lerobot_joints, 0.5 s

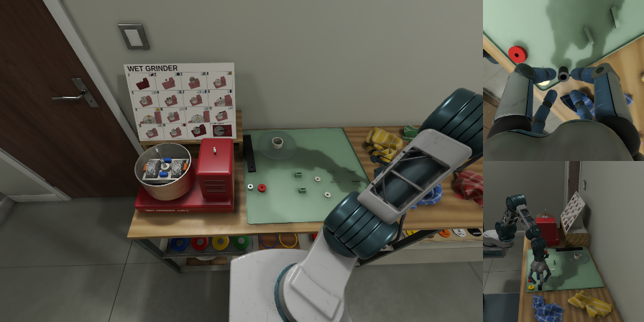R joints 40 12 28 112 0 40 25, 413 -394 76, 0 0 -100, 23 -97 0, 44, tips 0 -31 158, 32 0 157, 0 32 158, -31 0 158. Torso joints 589. Base. Camera 15 163 774, 62 0 -79, -1 -100 0
{"j1.pos": 40.0, "j2.pos": 11.7, "j3.pos": 28.1, "j4.pos": 112.2, "j5.pos": 0.3, "j6.pos": 39.7, "j7.pos": 24.7, "grip.pos": 27, "thumb_x.pos": 0.0, "thumb_y.pos": -31.4, "thumb_z.pos": 157.8, "index_x.pos": 32.0, "index_y.pos": 0.0, "index_z.pos": 157.4, "middle_x.pos": 0.0, "middle_y.pos": 31.6, "middle_z.pos": 157.5, "ring_x.pos": -31.4, "ring_y.pos": 0.0, "ring_z.pos": 157.6, "t1.pos": 589.0, "forward.pos": 0.0, "left.pos": 0.0, "turn_left.pos": 0.0}

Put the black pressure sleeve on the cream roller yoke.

{"j1.pos": 39.8, "j2.pos": 11.7, "j3.pos": 33.5, "j4.pos": 112.2, "j5.pos": 0.2, "j6.pos": 34.4, "j7.pos": 24.8, "grip.pos": 27, "thumb_x.pos": 0.0, "thumb_y.pos": -32.1, "thumb_z.pos": 157.5, "index_x.pos": 31.9, "index_y.pos": 0.0, "index_z.pos": 157.4, "middle_x.pos": 0.0, "middle_y.pos": 31.0, "middle_z.pos": 157.9, "ring_x.pos": -31.4, "ring_y.pos": 0.0, "ring_z.pos": 158.3, "t1.pos": 589.1, "forward.pos": 0.0, "left.pos": 0.0, "turn_left.pos": 0.0}
